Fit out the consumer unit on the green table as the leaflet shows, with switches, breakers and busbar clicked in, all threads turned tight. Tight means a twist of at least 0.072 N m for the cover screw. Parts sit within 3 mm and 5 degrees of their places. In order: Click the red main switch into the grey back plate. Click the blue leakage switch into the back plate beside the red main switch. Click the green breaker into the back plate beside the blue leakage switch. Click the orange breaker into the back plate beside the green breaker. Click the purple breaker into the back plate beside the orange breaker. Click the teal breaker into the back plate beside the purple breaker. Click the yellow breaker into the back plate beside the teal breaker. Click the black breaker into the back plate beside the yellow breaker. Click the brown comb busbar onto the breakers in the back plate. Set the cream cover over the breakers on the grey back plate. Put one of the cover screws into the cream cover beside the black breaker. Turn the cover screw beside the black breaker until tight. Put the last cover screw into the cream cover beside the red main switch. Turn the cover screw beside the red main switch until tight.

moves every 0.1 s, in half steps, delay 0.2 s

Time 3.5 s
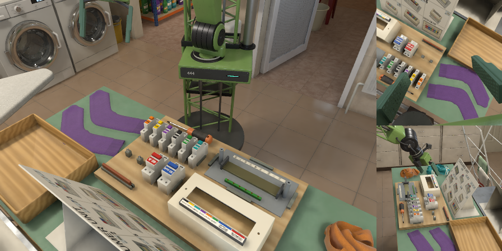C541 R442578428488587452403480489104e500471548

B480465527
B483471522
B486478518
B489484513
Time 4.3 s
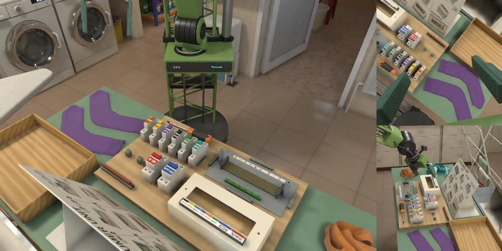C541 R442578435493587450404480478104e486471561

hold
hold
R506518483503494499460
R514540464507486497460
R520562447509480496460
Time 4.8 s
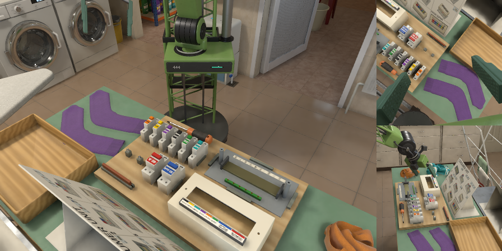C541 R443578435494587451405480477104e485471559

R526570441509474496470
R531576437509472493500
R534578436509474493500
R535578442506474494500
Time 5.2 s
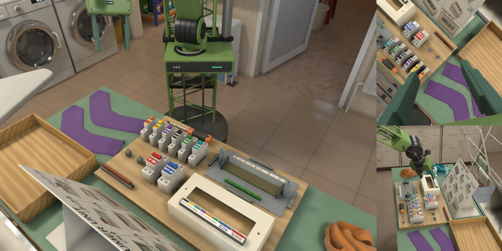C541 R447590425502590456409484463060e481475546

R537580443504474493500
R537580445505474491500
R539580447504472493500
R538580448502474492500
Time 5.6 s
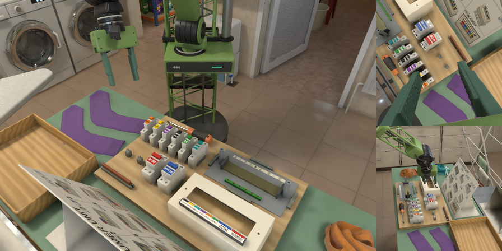C541 R456610410517592464419492442058e475486519

R542582453502476492500
R542582453501476491500
R540584456501478491500
R530588466499486495500
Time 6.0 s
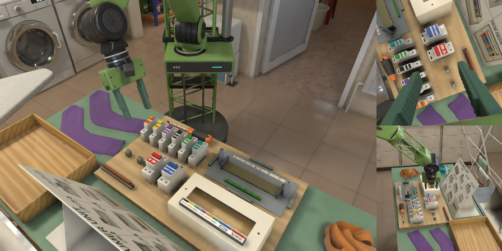C541 R465628398528591471432498427058e472497499

R520588475499494497500
R512572484
R504550489
R502522497
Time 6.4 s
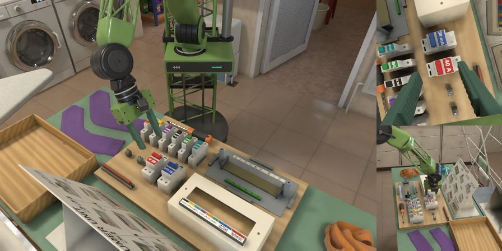C541 R471647391534590474439500421058e470508485

hold
R500500500
hold
R500502500
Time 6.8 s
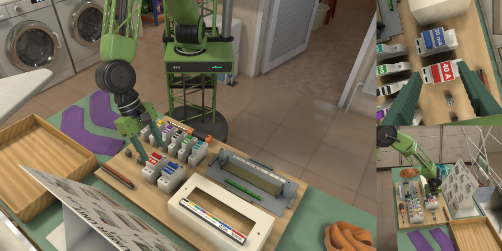C541 R471652390534590474439500421058e470510483

R501514498500498500500
R501528494
R501536494
R501536498
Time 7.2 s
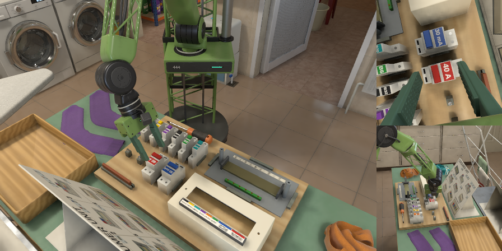C541 R471654390535590474439500420058e469512481

R500534500
R498528499
R500514500
hold
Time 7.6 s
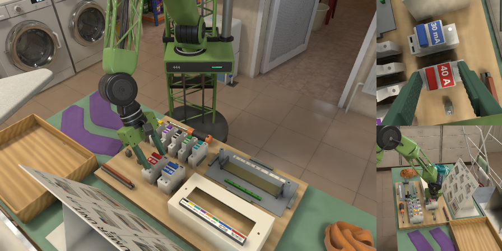C541 R472662389535590474439500421058e468516477

hold
R500500500500500500460
R500500500500500500460
R500500500500500500460
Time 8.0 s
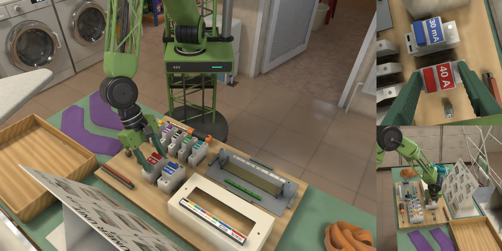C541 R472663389535590474439500420058e468516476

R500500500500500500460
R500500500500500500490
R500500500500500500490
R500500500500500500490
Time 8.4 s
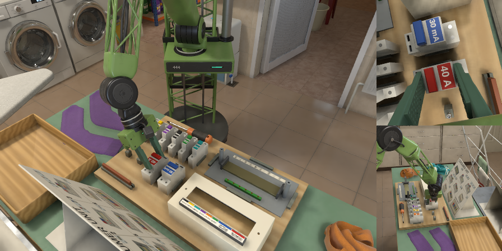C541 R472663389535590474439500420044e468516476

hold
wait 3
R500474500
R500446500
R499418502
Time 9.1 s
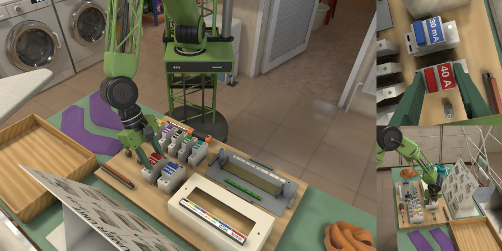C541 R472661389535590474439500421044e469515478

R500406500
R504408500
R514422497
R536450491
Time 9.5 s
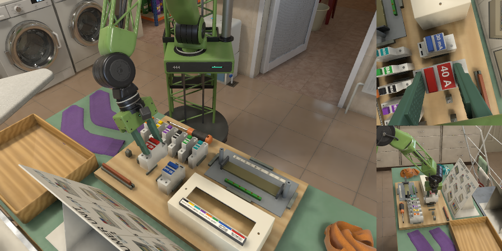C541 R472644389534590474439500420044e471508485

R561474488
R583490482
R596496481
R600500481
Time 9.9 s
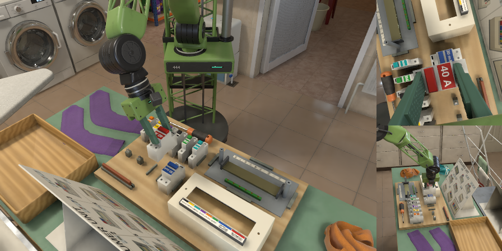C541 R484635387534590474439500420044e479503490

R600500481
R600498481
R601498479
R600498481
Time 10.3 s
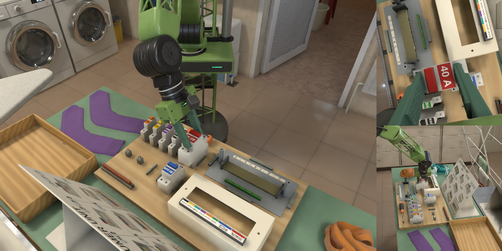C541 R507635382534590474439500420044e491504487

R600498481
R598498480
R598500480
R600500481
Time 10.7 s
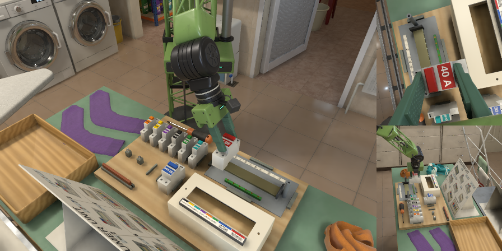C541 R526635378534590474439500420044e501505485

R597502482
R585514483
R570532484
R547558488
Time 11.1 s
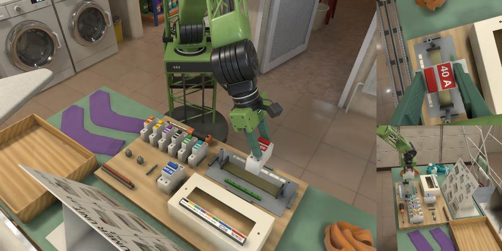C541 R548636374534590474439500420044e513508482

R526574492
R510566495
R505546499
R500522500
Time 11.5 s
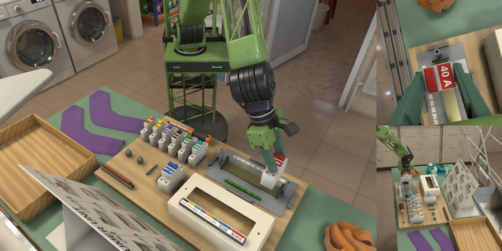C541 R557651371535590474439500420044e520517473

R500506500
hold
hold
R505510496
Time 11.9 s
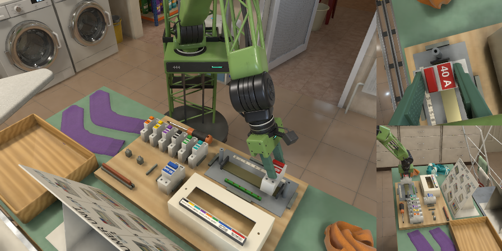C541 R558654371535590474439500420044e521519472

R509522493
R508528495502502501500
R501526498
R500522500500500500500
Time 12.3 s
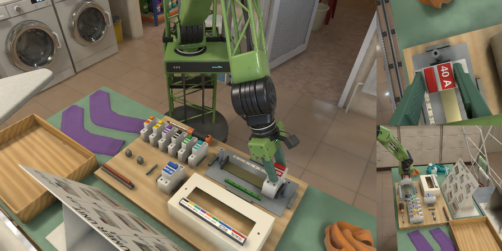C541 R559658370534590474439500421044e522521470

R500520500
R499516502
R500520500
R500522500
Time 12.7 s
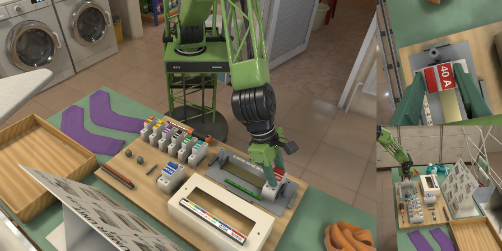C541 R559661370534590474439500421044e522523468

R500518500
R500506500
R500496500
R500494500
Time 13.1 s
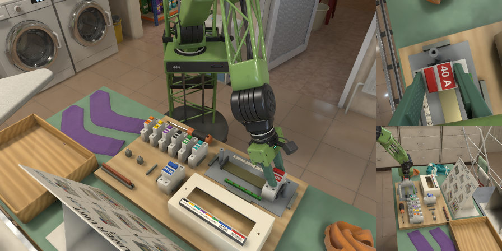C541 R559661370535590473439500421044e522523468

hold
hold
R500498500500500500500
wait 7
R500500500500500500514
hold
hold
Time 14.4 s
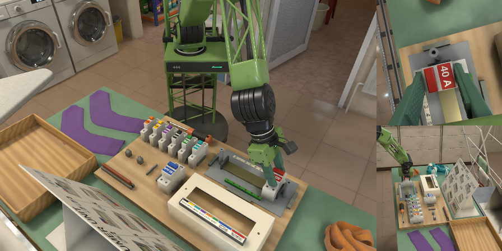C541 R559661370535590473439500421044e522523468

hold
hold
hold
R496474502502500501500
R492448505
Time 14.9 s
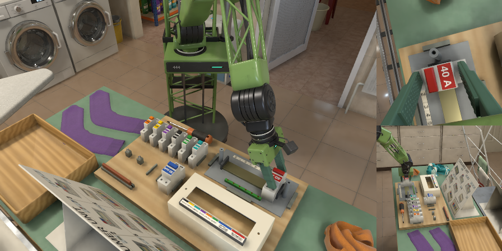C541 R559661370535590473439500421058e522523468

R480438506
R464452506
R437472509
R417490511
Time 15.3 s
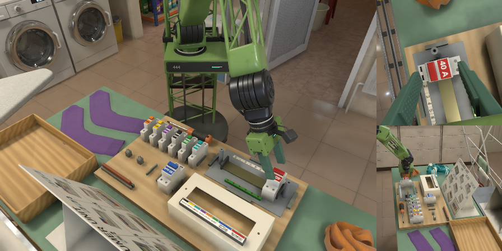C541 R554650371534590474439500421058e519516474

R404502508
R402502511
R401502513
R402504511498500499500
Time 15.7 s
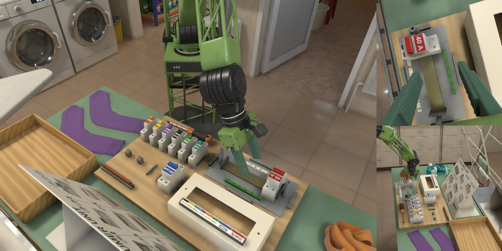C541 R534649374534590474439500421058e507514475

R401506510
R401504510
R401504510
R402504511
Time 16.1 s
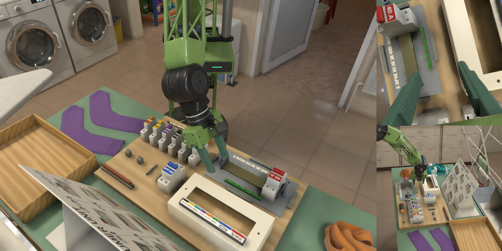C541 R512650376535590473439500421058e494513476

R404504512
R409504511
R430504507
R453502504
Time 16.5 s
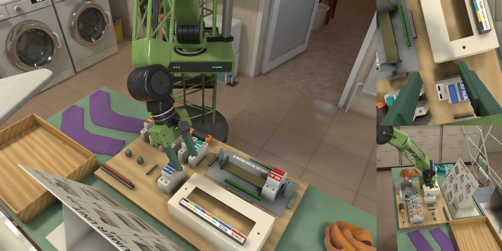C541 R491650379535590473439500421058e481513478

R476502502
hold
hold
hold
